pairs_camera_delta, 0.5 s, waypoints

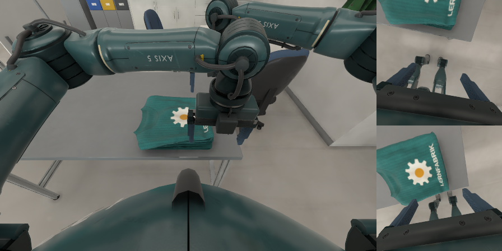R 75 -127 491, -2 64 77, 100 5 -2, 110. L 68 31 352, -2 63 77, 100 5 -1, 110. Base. Head 0 49. Camera 1364, 0 -66 -75

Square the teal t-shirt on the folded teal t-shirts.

R: position x=+0 y=-1 z=+3 rotation rx=-0.2 ry=+0.0 rz=+0.0 | L: position x=+0 y=-1 z=+3 rotation rx=-0.2 ry=+0.0 rz=+0.0 | base forward=-6 left=+0 turn_left=+0.0
